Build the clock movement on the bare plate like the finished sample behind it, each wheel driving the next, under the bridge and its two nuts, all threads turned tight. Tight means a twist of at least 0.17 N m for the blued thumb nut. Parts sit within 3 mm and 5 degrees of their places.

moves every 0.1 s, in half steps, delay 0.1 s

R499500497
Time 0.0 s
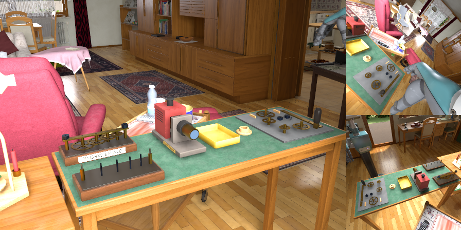C520 R648548576500600501437500577096t515488623i521606624m504606625r487607622l472604602e736530582

B502502502
B506508507
R498498496 B512518514
B519527522
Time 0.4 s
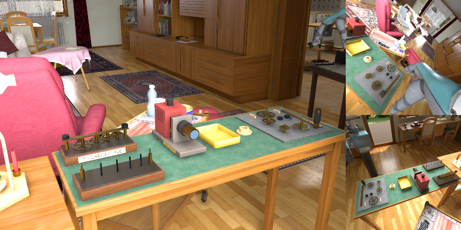C520 R645548575500600500436500577096t515488623i521606624m504606625r487607622l472604602e734530582

B525536529
B530543535
B533550540
B536554544
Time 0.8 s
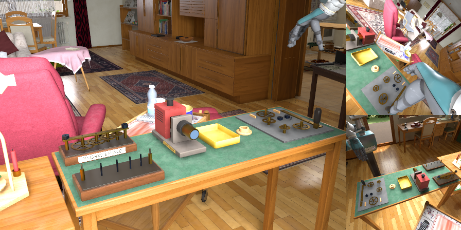C520 R612548567500600500428500570096t515488623i521606624m504606625r487607622l472604602e699530583

B538558546
B539560548
B539561549
B539559548
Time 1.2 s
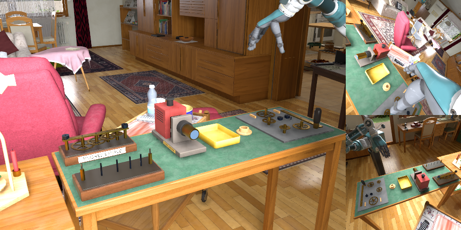C520 R571548551500600500420500560096t515488623i521606624m504606625r487607622l472604602e655530578

B538557546
B535553543
B532548539
B528541533
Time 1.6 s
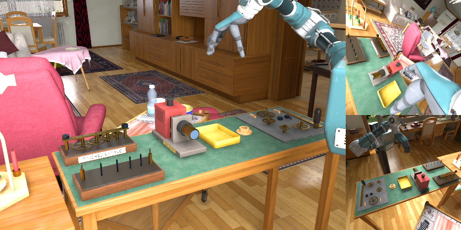C520 R535548531500600501413500549096t515488623i521606624m504606625r487607622l472604602e616530569

B523534527
B517525521
B512516514
hold
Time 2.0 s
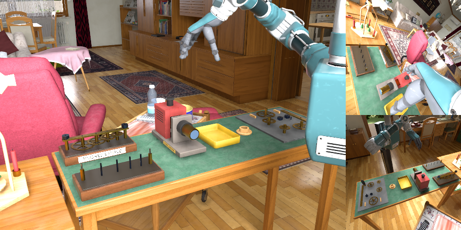C520 R519548520500600501410500544096t515488623i521606624m504606625r487607622l472604602e599530563

hold
hold
hold
hold
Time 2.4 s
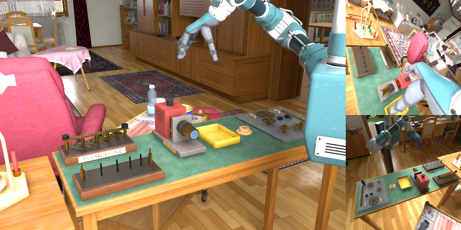C520 R518548520500600500410500544096t515488623i521606624m504606625r487607622l472604602e596530562

hold
hold
hold
hold
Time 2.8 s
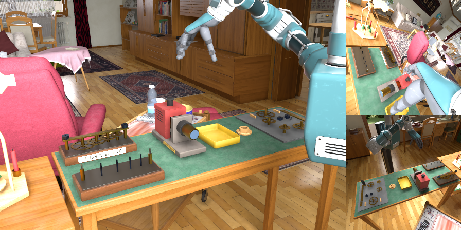C520 R517548519500600501410500543096t515488623i521606624m504606625r487607622l472604602e595530562

hold
Ri501500500r500494501l500499500
Ri502500500m501500500r500467498l502482507
Rm502500500r502438474l505451500
Ri502500500m502500500r502445453l507438474
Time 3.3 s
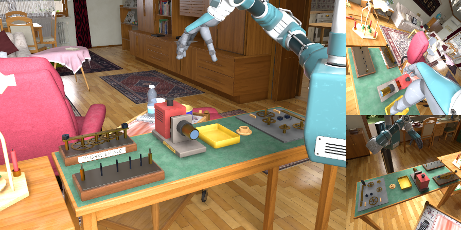C520 R517548519500600501410500543096t515488623i522605624m504606625r487596623l472600604e595530562

Rr503469452l505456455
Rl503484459
Rr500499491
hold
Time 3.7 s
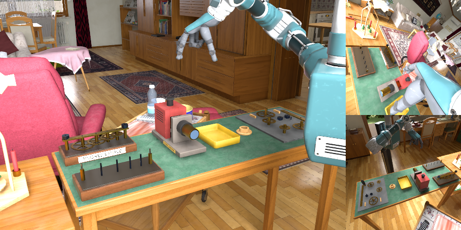C520 R517548519500600501410500544096t515488623i524605624m506606625r490540572l478538567e595530562

R504502500t500505501i500492501m500495500r500501496l500500497
R513504510500502500500t500510501i500486501m500489500
R525510527500506500500t500511501i500486500m500488500
R544518551500510500500t500513500i500489500m500488500
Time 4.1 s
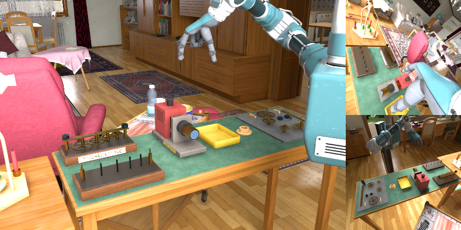C520 R519549521500600501410500544086t515495624i524594626m506599625r490540567l478539559e598532563

R558526569500512500500t500512500i500488500m500488500
R568528580500514500500t500513500i500487500m500488500
R570530584500516500500t500513500i500488500m500488500
R570532584500516500500t500512500i500495500m500488500
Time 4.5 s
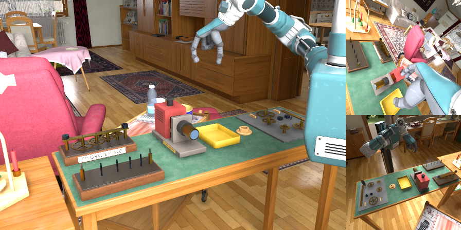C520 R529553534500600500414500551060t515508624i524581625m506585625r490540567l478539559e611538567

R570532584500516500500i500496500m500495500
R570530584501514498500t500502500m500495500
R570530584503514499500t500498500i500499500m500499500
R572532585503516499500t500503500i500498500m500496500r500500499
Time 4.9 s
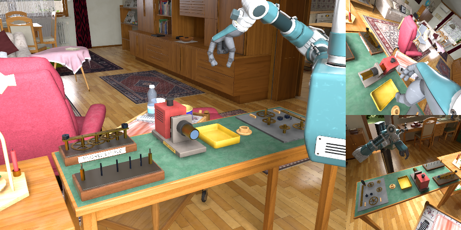C520 R543560551500600500420500560041t515519624i524574625m506576625r490540567l478539559e631549567

R572532585500516500500t500501500i500499500m500499500
R572530585500516500500t500502500i500498500m500499500
R569530585500516500500i500501500
R569530585502516501500i500501500
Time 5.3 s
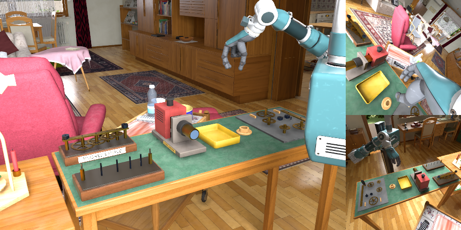C520 R560568571500600500428500569038t515520624i524572625m506573625r490540566l478539559e652558560

R571530586502516501500i500501500
R572532585500516500500e550534465
R572532585501516498500e538534472
R569530585502514501500
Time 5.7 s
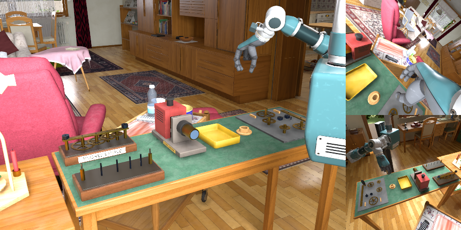C520 R574574589500600499436500577038t515520624i524573625m506573625r490540566l478539559e663564553

R569532585503516499500
R570532584502516501500
R569538583500516500500
R567546582500514500500e517512484
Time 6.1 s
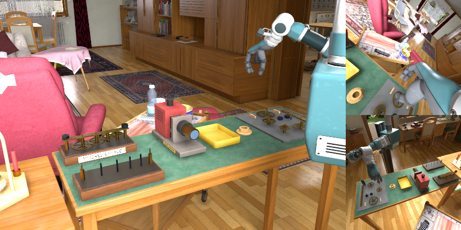C520 R589581607500600500445500583038t515520624i524573625m506573625r490540566l478539559e669566549

R561558576501514498500
R555570567503512499500
R545582553502510501500
R531590533502508501500
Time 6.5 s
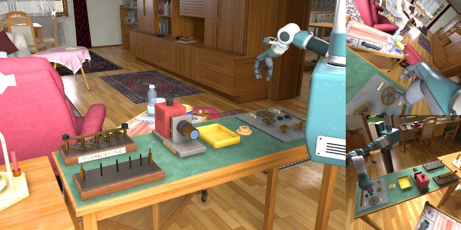C520 R601594622500600500452501588038t515520624i524573625m506573625r490540566l478539559e672568546

R516582517e509512489
R506560506
R500534500
hold
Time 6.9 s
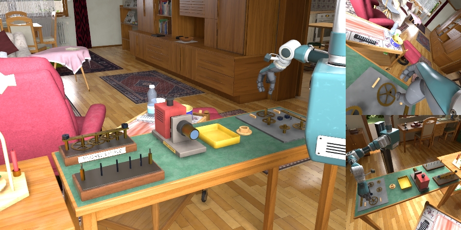C520 R605609626500600500454500589038t515520624i524573625m506573625r490540566l478539559e673569544

R498504496
hold
hold
hold
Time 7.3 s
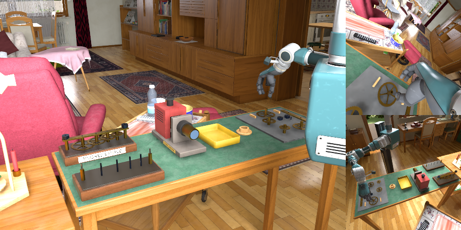C520 R604610626500600500454500589038t515520624i524573625m506573625r490540566l478539559e673569544

hold
hold
R500496496
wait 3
R503500492
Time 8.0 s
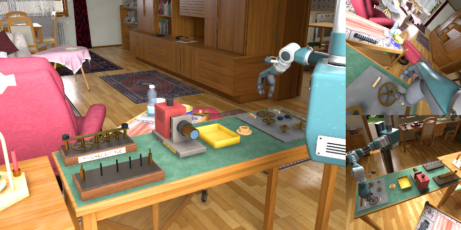C520 R604610625500600500454500589038t515520624i524573625m506573625r490540566l478539559e673569544

R508504486t500501500i500499500
R508530486
R506554490
R503556495
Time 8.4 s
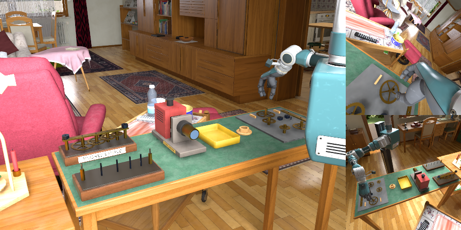C520 R606616624500600500454500589037t515521624i524572625m506573625r490540566l478539559e675570542

R501538498
R499518497
hold
hold
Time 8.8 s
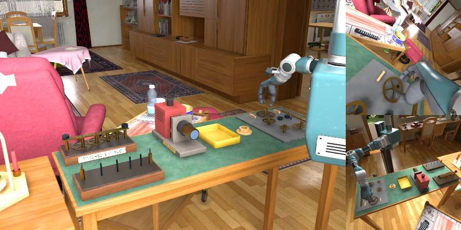C520 R606621623500600500454500589037t515521624i524572625m506573625r490540566l478539559e675570542

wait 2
R498508499t500505500i500495500m500495500
R498518499
R498526499498502499500t500505500i500495500m500495500e495506504
R500526500t500504500i500495500m500495500
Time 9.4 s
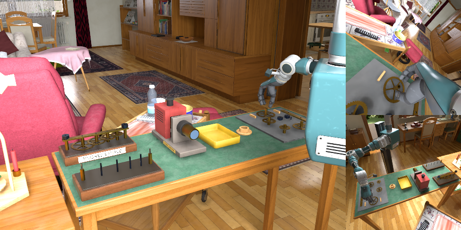C520 R606623624500600500455500589028t515525624i524568625m506569625r490540566l478539559e675570542

R498522499500500500500t500504500i500495500m500495500
R499516497t500504500i500495500m500495500
R499508497t500504500i500495500m500495500
Rt499504500i500495500m500495500
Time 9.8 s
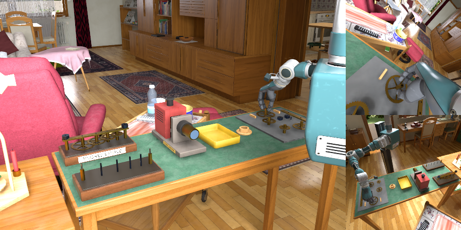C520 R606628624500600500455501589018t516529624i524562625m506563625r490540566l478539559e675570543

R499500497t499504500i500495500m500495500
Rt500505500i500494500m500495500
Rt500505500i500494500m500495500
Rt500505500i500494500m500495500
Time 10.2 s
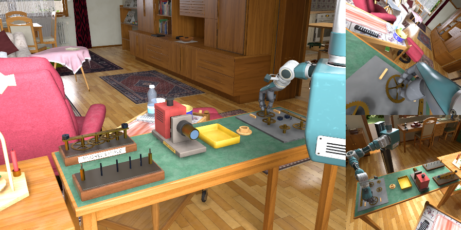C520 R606628624500600500455500589008t515534625i524557626m506557626r490540566l478539559e675570543

Rt500502499i499499499m500498499
Rt501507497i499498498m500497497r500500499l501501499
Rt501509496i499498498m500496497r500500497l501501497
Rt501509497
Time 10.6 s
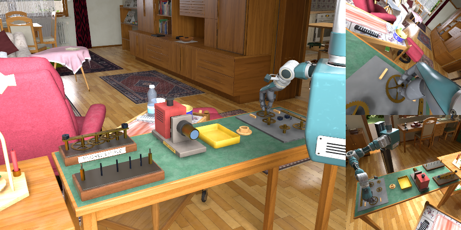C520 R606628624500600500455500589005t515535624i524553625m506556626r490540566l478539559e675570543

Rt500506498r500500497l501500497
Rt499504499r500500497
Rl500500498
R499492497r500500497l500501498
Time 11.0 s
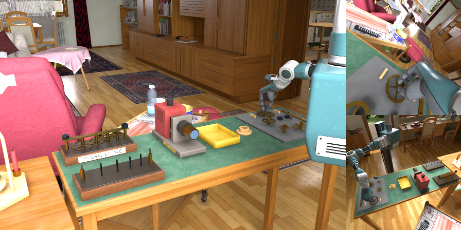C520 R606628624500600500455500589004t516536624i524554625m506556625r490540562l479539555e675570543

R499478497i499498500m500497499r500501498
R499456497
R499428497
R499406497t499506498r500501499e499498502
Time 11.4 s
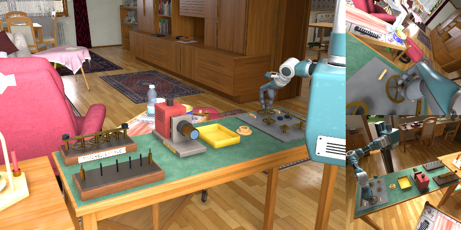C520 R606622624500600500455500589004t515536624i523554626m506556625r490541559l479540553e675570542

R500392500t499507498i500497499m500496498e493500507
R497388498t500508498r500501498l500501499e486496515
R491388492m500495498l500501498e485490517
R480394478r500501498e480490521
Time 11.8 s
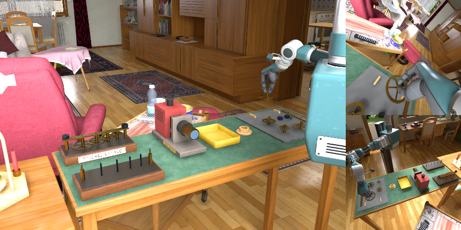C520 R606601623500600500455500589003t515536624i524553626m507556625r490542558l478541553e673569544

R466404465
R446422450r500501498
R431446436
R423468427
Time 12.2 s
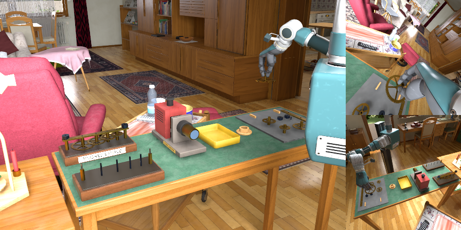C520 R598583616500600500455500589003t515536624i524553626m507556626r490543556l478541551e669566548

R419486422
R416496422
R416500422e462490528
R417500421
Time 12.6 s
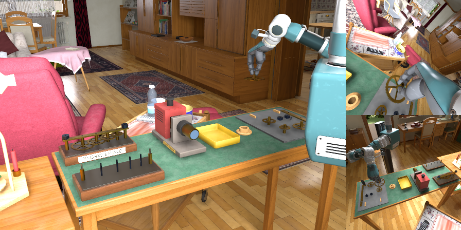C520 R583580603500600500455500589003t515536624i524553626m507556626r490543556l478541551e665564552

R419498422
R419500422
R419498422
R417498421
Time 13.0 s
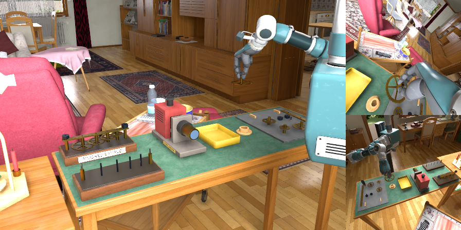C520 R564581586500600500455500589003t515536624i524553626m507556626r490543556l478541551e652559560

R417498421
R419500422
R419498422e410468524
R420498420498500499500
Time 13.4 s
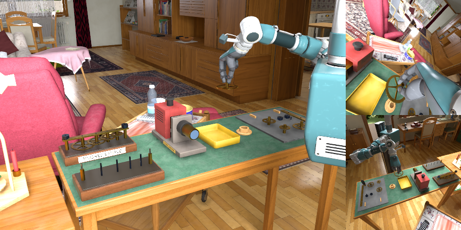C520 R547581570500600500455500589003t515536624i524553626m507556626r490543556l478541551e634554567

R420496420
R419500422
R419498422
R419498422
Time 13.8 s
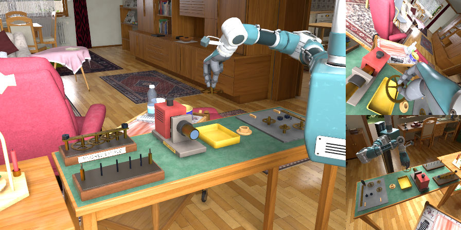C520 R532581557500600500455501589003t515536624i524553626m507556626r490543556l478541551e617549569

R419498422m499494497e392478485
R419498422e394476477
R421498423
R421500423
